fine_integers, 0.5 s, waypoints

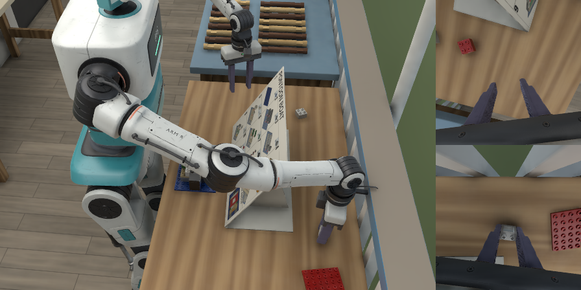R 592 -275 24, -7 1 -100, -21 -98 0, 31. L 367 298 83, 0 0 -100, -93 -36 0, 50. Base. Camera 341 -974 1067, -3 70 -71, 100 3 -1
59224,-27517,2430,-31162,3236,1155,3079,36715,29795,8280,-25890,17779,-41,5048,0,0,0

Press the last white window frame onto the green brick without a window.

57738,-29487,4552,-31159,3239,1138,2079,36710,29792,8316,-25890,17780,-41,5048,-46,1,0
